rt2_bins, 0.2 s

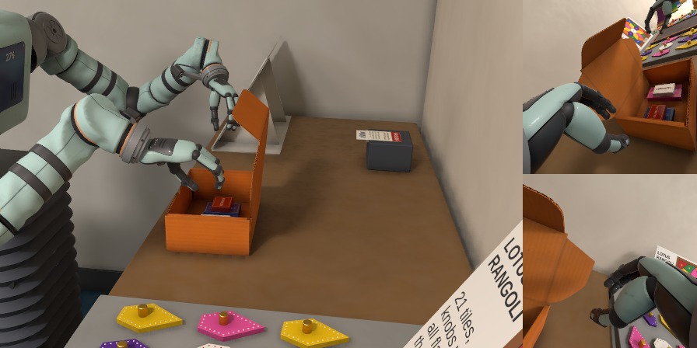R 571 -189 179, 45 32 -83, 89 -27 38, 36, tips 13 15 104, 17 64 105, 3 64 105. L 527 187 157, 3 -39 -92, -76 59 -27, 36, tips 12 -15 104, 18 -64 106, 3 -64 105. Base. Camera 772 -1045 556, -12 92 -38, 99 13 2

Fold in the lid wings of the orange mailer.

0 137 126 127 150 139 143 136 128 128 128 128 128 128 128 128 128 133 134 132 111 142 147 139 128 128 128 128 127 128 128 128 128 128 128 128
